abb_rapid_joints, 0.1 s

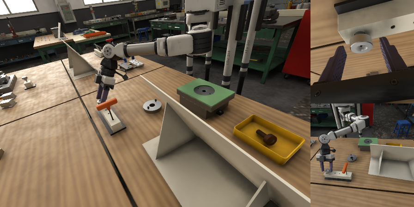R joints -42 94 92 97 -70 -68 -53, 880 -71 77, 51 -6 -86, 13 99 1, 56. Torso joints 624. Base. Camera 1045 574 429, -49 -66 -56, -75 65 -11
MoveAbsJ [-42.1,94.5,92.0,96.9,-69.8,-67.7,-52.8], vmax, fine, tool0;
g_MoveTo 55.9;
Set_torso [624.3];
Set_base [0.0,0.0,0.0];

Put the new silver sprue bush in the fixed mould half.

MoveAbsJ [-42.0,94.7,92.5,96.9,-69.8,-67.3,-53.0], vmax, fine, tool0;
Set_base [-0.1,0.1,0.0];
